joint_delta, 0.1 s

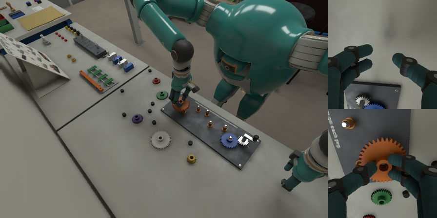R joints 142 50 -98 111 109 -72 82, 441 -26 83, 5 -1 -100, 100 7 5, 14, tips 0 -16 145, 12 15 147, -12 15 146. L joints 142 111 -113 118 -77 86 38, 401 413 71, -6 0 -100, 99 11 -6, 27, tips 0 23 146, 12 -21 147, -12 -22 147. Torso joints 352. Base. Camera 747 326 639, -32 -52 -79, -77 62 -10

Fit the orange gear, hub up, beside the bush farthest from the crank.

R498477505491498504515486t500507497i500493498m500494498 L501500500500500500500501t500500500i500499500m500499500 B500500500
